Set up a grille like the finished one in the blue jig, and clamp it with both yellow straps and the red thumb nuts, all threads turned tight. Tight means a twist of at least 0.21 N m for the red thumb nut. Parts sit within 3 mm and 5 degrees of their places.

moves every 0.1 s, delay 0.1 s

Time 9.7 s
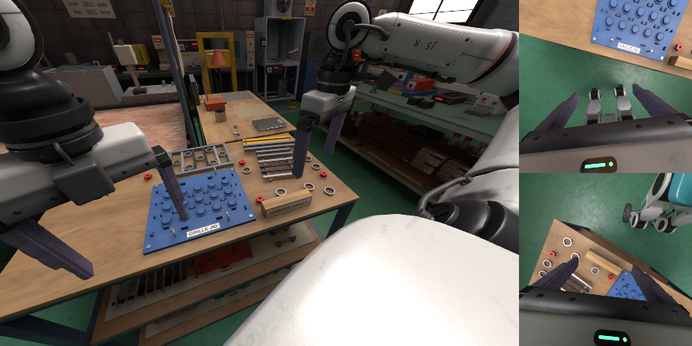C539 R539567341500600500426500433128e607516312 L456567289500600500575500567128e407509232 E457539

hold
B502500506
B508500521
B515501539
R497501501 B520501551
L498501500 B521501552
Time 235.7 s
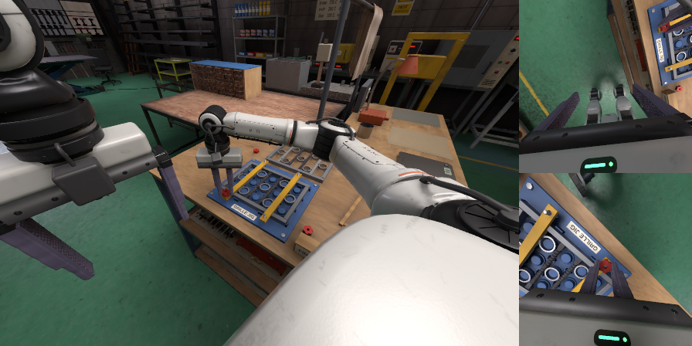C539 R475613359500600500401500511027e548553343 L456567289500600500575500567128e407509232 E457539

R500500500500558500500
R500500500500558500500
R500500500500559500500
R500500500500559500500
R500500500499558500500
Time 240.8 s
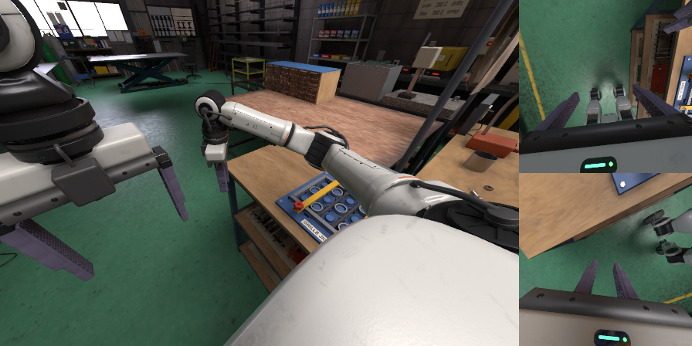C539 R475603359500600501504501400038e545558342 L456567289500600500575500567128e407509233 E457539

R501501501 B549497435
B549497434
B545497439
B537498449
B527499463
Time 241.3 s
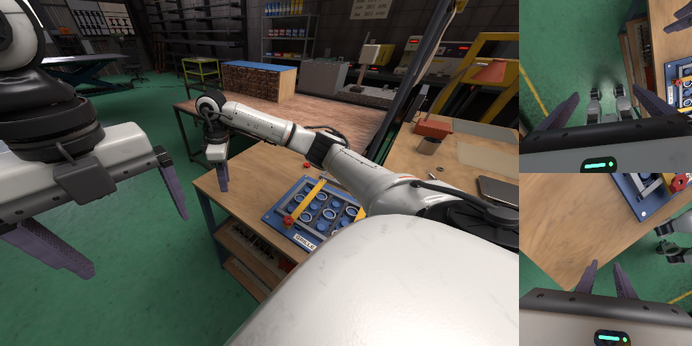C540 R476604359500600500504500400038e546558341 L456567289500600500575500567128e408509232 E457539

B514500480
R500498499
R499498498 L500499498
hold
hold
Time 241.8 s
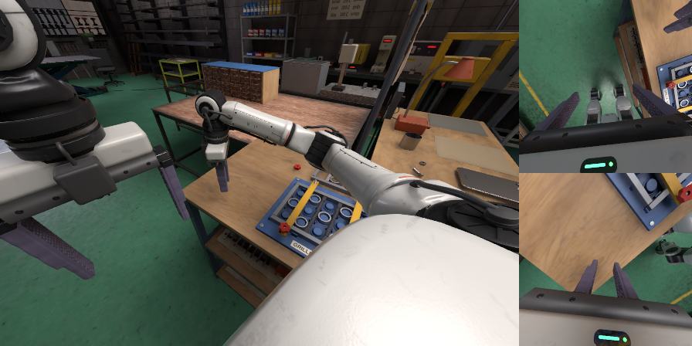C539 R475603359500600500504500400038e545558341 L456567289500600500575500567128e407509233 E457539

hold
hold
hold
R504500503500499500508
R510499507500498500500
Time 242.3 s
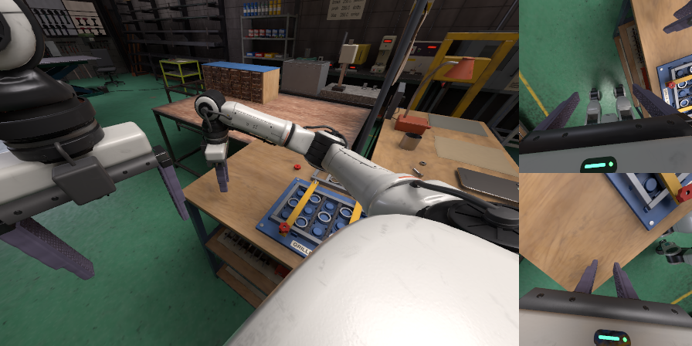C539 R475603359500600500504500400038e545558341 L456567289500600500575500567128e407509233 E457539

R521499514500491500500
R529500520500481500500
R534500524500469500500e532487502
R534500524500459500500e531486501
R532500522500454500500e527490499
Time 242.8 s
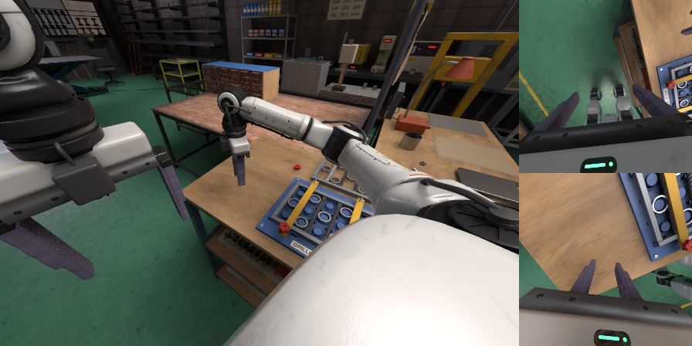C540 R489603368500600500539500408046e556555342 L456567289500600500575500567128e407509232 E457539

R530501521500452500500
R530500521500452500500
R530500521500453500500
R529499521501453500500
R529499521501452500500
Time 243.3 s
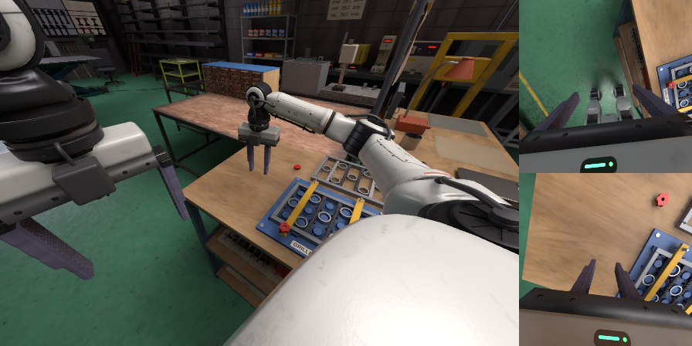C539 R506603379499600499596500472046e568551341 L456567289500600500575500567128e407509232 E457539

R530500520500452499500
R530500521500453499500
R529500521501453500500
R530500521501452500500
R530500520500452500500
